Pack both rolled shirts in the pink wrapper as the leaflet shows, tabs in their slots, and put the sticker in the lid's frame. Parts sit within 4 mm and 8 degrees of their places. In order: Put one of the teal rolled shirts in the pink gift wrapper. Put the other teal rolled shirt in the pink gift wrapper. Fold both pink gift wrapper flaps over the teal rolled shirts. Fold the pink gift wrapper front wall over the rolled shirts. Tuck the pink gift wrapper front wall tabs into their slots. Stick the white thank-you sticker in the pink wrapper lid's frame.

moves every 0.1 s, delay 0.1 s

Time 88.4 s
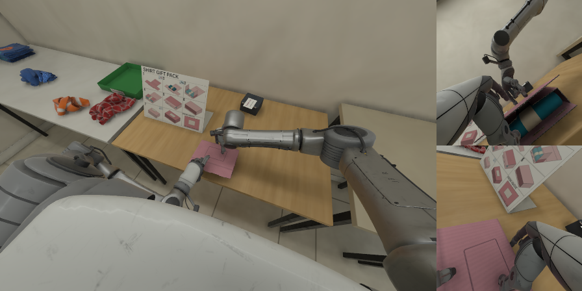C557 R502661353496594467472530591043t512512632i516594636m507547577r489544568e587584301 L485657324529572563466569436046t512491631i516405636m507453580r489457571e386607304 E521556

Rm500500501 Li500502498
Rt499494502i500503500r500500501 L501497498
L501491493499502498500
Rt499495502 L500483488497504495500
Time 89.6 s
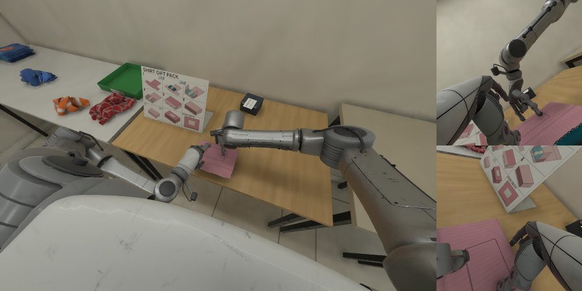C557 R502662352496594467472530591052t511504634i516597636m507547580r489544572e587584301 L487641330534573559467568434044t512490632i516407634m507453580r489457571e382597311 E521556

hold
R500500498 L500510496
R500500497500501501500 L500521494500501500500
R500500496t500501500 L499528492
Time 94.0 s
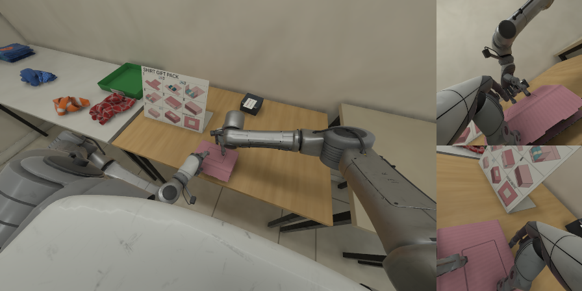C557 R503662353495594467473530591048t511504634i518589636m507547580r489544572e587585301 L484656329534577554465564431044t512490632i516407634m507453580r489457571e383599309 E521556

Ri499504500
Ri499506499 Lt500501500
Ri499506499
R500499497500501500500 L502505498501503500500
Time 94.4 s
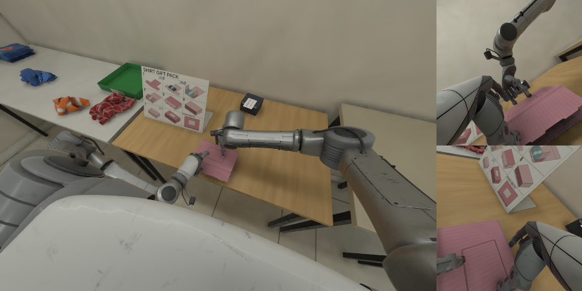C557 R503662353495594467473530591051t511504634i517596636m507547580r489544572e587585301 L484656328534577555465564432044t512490632i516407634m507453580r489457571e383599309 E521556

R500499495500503500500 L503511498502506500500
R500499494500503500500 L503513500501505500500
R499499493500503500500 L503512503499503500500
R499499493500503500500 L503511505498501501500
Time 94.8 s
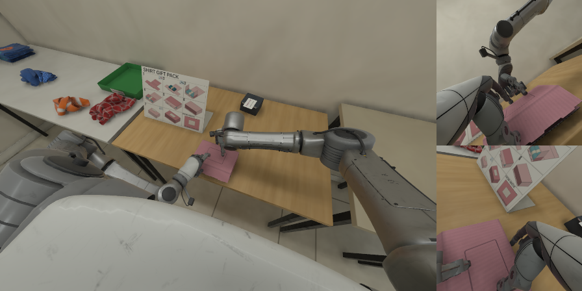C557 R502662351494594467477530592052t511504634i516598635m507547580r489544572e588586300 L485661329537576553461565434045t512491632i516407634m507453580r489457571e384599310 E521556

R500499494500503500500 L504509506498501501500
R500500496500502500500 L504505506498500501500
R500500497 L504501506497500501500e503496508
Ri500497501 L503499505
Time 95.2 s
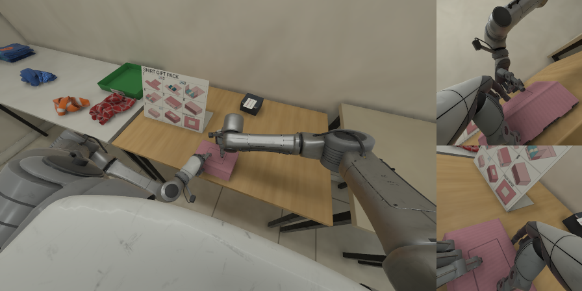C557 R502662350493594468480530593053t511504634i516600635m507547580r489544572e588587300 L486663332536579550460561432045t512492632i516407634m507453580r489457571e385599311 E521556

Ri500496501 L503500504498500501500t500500499
L502501503t500499499
Ri501495500 L502502503
Ri501494500 L502503503500500500500t500498500
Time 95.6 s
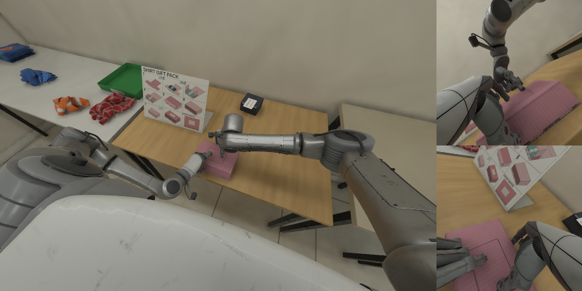C557 R502661350493594468480530593053t511504634i515600635m507547580r489544572e588586300 L487664333535580548459559431046t512492631i516407634m507453580r489457571e385599313 E521556

L502503504499500500500t500498500
Ri502493501 L503502505
Ri502492501 L503500505t500498500
L503500505501500500500
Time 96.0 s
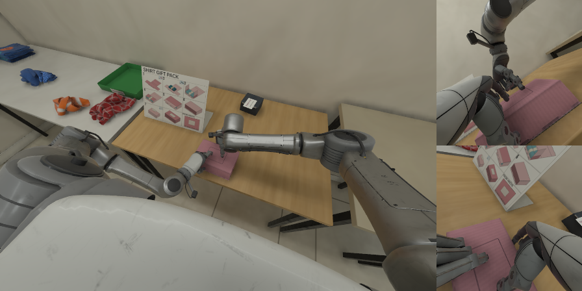C557 R502662350493594468480530593054t511504634i515601635m507547580r489544572e588586300 L488665334535581546459558430046t512492632i516407634m507453580r489457571e386598313 E521556

Ri503491501 L503501504t500497500
Ri503490501 L501501501500500500500
L499500496
Ri503490501 L498500494499500501500
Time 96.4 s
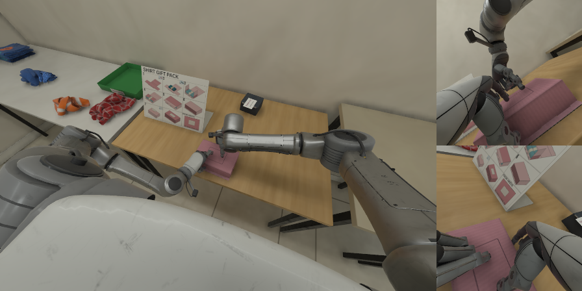C557 R502662350493594468480530593052t511504634i516598635m507547580r489544572e588586300 L487665334535582546459557429045t512491632i516407634m507453580r489457571e385598313 E521556

L499501494498500501500
L500501497498500501500
Ri501495501 L501502500497500501500t500499500
Ri500496501 L502501503
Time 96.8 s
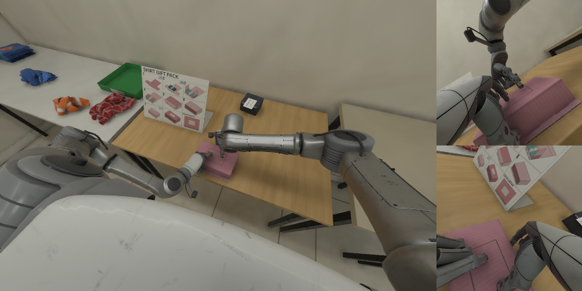C557 R502662350493594468480530593051t511504634i518595636m507547580r489544572e588586300 L487666333533584542458553427043t512489632i516407634m507453580r489457571e385598313 E521556

Ri500497501 L502501503499500501500
Lt500500501
hold
Ri501496500
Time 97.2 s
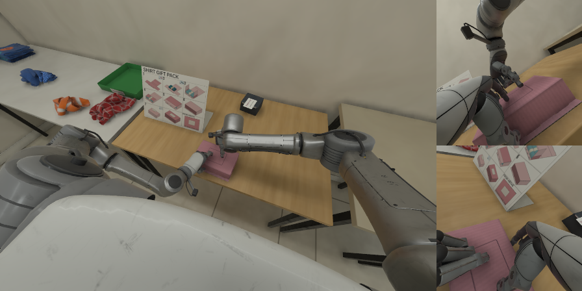C557 R502662350493594468480530593051t511504634i517596636m507547580r489544572e588586300 L487666334532585541457552426045t512491632i516407634m507453580r489457571e385597314 E521556

Ri500497500 L501500501t500499500
L500498500e502498504
R501499500i500498500 L497491494505501498500
R502499502 L492483488509501496500
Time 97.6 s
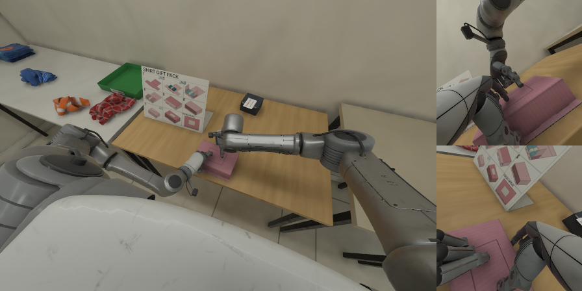C557 R502662350493594468480530593051t511504634i516596636m507547580r489544572e588586300 L487665333533584543457554427045t512491632i516407634m507453580r489457571e385597314 E521556

R502499503 L488476484510500496500
R502498502i500502500 L487474484509500496500
Ri500503500 L492481489506500497500t500501500
R501499500
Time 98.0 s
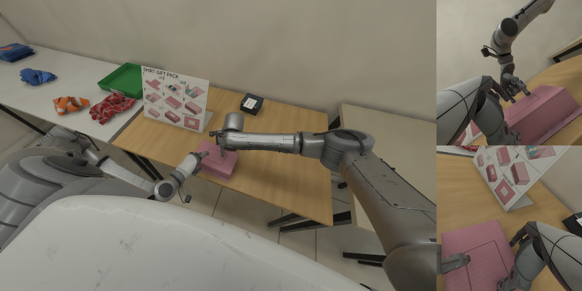C557 R503661351493594468480530593051t511504634i516596636m507547580r489544572e588586300 L482656329537577552460564434044t512490632i516407634m507453580r489457571e380595310 E521556

hold
hold
R501485500e502489504 L495487498t500499498i500502498e496488504
R503471501501500500500e506481506 L488475500t501495495i500505495
